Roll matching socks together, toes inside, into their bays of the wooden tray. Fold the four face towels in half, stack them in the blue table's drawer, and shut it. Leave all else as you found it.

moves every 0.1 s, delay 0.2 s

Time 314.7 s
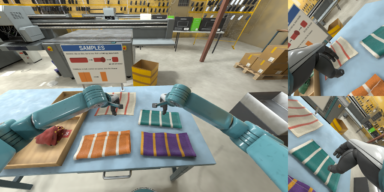C543 R527610339500600499499501600040t515519625i521574626m504574625e588583283 L460610337500600500501500400040t515481624i521425626m504425625e392575277 E500542

B487558501
B488554501
B489547501
B491539501
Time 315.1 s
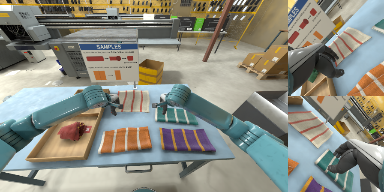C543 R527610339500600499499501600040t515519625i521574626m504574625e592583284 L460610337500600500501500400040t515481624i521425626m504425625e396575278 E500542

B493530500
B496519500
B498509500
hold
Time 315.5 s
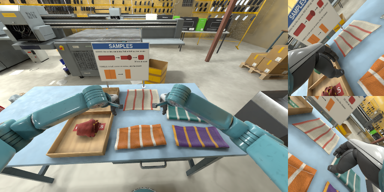C543 R527610339500600500499500600040t515519625i521574626m504574625e592583284 L460610337500600500501500400040t515481624i521425626m504425625e396575278 E500542

hold
hold
hold
R500501505 L501501505
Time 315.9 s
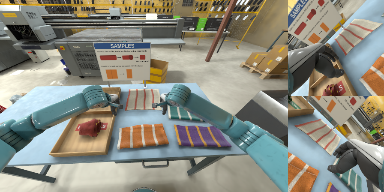C543 R527610339500600499499501600040t515519625i521574626m504574625e591583284 L459610337500600500501500400040t515481624i521425626m504425625e396575278 E500542

R500503511501500500500 L504502511501500500500
R499505516 L506505517
R499506519502500500500 L507507520501500500500
R499507520 L507508521502500500500
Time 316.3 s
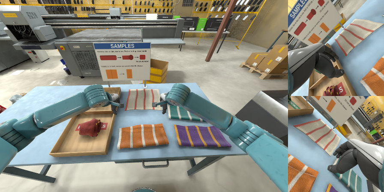C543 R527611341500600500499500600040t515519625i521574626m504574625e591583284 L460611339500600500501500400040t515481624i521425626m504425625e397575279 E500542

R499509520502500500500 L507509521
R499511520 L507510521502500500500
R500512519 L507511520502500500500
R500513518502500500500 L507513519
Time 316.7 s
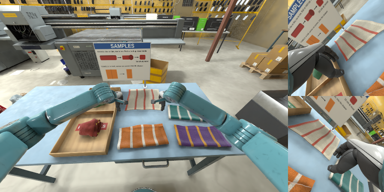C543 R527614349500600502499498600040t515519625i521574626m504574625e588583285 L463614348500600502501502400040t515481624i521425626m504425625e403577282 E500542

R499514518 L506514518502500500500
R499516517 L506515518
R499517515501500500500 L506517517
R500518514 L506519515501501500500
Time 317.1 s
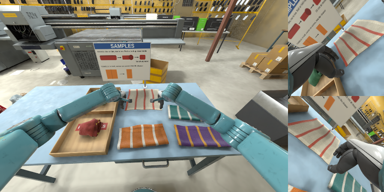C543 R526620358500600504499496600040t515519625i521574626m504574625e584584286 L466620357500600504501504400040t515481624i521425626m504425625e408578285 E500542

R500519513501500500500 L505519513
R499521511 L504520512e511503503
R499522509 L504522510e511503502
R499521508 L503521508
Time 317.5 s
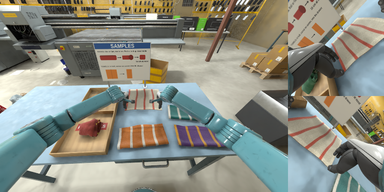C543 R526627364500600504499496600040t515519625i521574626m504574625e580585287 L468627363500600505501505400040t515481624i521425626m504425625e415581286 E500542

R500519506 L502520505
R500515503 L501515503
R500510502 L501510502
hold
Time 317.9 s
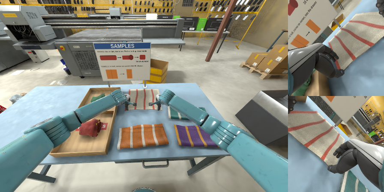C543 R526637368500600505499495600040t515519625i521574626m504574625e576588287 L470638367500600505500505400040t515481624i521425626m504425625e420583287 E500542

R500501500
hold
hold
R500501500 L500501500
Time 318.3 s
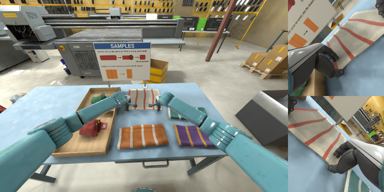C543 R526639368500600505499495600040t515519625i521574626m504574625e575588287 L470639368500600505500505400040t515481624i521425626m504425625e421584287 E500542

R500502500 L500502500
R500502500 L500503500
R500502500 L500504500
R500503500 L500504500
hold
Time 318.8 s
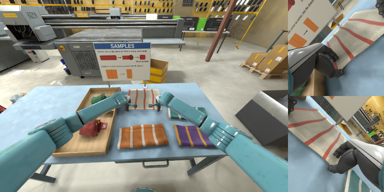C543 R526640368500600505499495600040t515519625i521574626m504574625e575588287 L470640368500600505500505400040t515481624i521426626m504425625e421584287 E500542

Ri501501499
hold
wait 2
Rt500503500i500499501m500497500 Lt500497501i500503500m500502501
R500503502501500500500t500506500i499497501m500495500 L500504501t500495500i500506500m500505500
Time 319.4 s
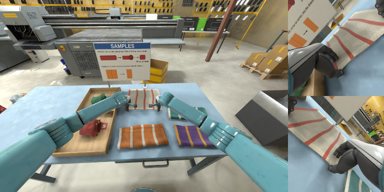C543 R526640368500600505499495600040t515519625i522575625m504574625e575588287 L470640368500600505500505400040t515481624i521426626m504426625e421584287 E500542

R500503503i499496500m500495500 L500504503501500500500
R500504503501500500500i500494500m500495500 L499504503t500494500i500506500m500506500
R500503504t500505500i500494500m500495500 L499504503501499500500t500495500i500506500m500505500
R501503504502501500500t500505500m500495500 L499504504502499500500t500495500i500506500m500505500
R501503504t500506500i500494500m500495500 L499504504t500494500i500506500m500505500
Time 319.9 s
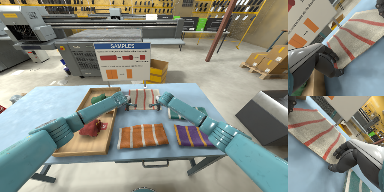C543 R526640369500600506499494600032t515523625i521571625m504569625e575588287 L470640369500600506500506400033t515479624i521431626m504431625e421584287 E500542

R501503503502500499500t500506500i500494500m500495500 L499504503501500500500t500494500i500506500m500505500
R501503504502500499500t500506500i500494500m500495500 L499504504502500500500t500494500i500506500m500505500
R501504504502500500500t500506500i500494500m500495500 L499503504503500501500t500493500i500507500m500505500
R501503504503500500500t500507500i500494500m500495500 L499504503503500501500t500493499i500507499m500505500
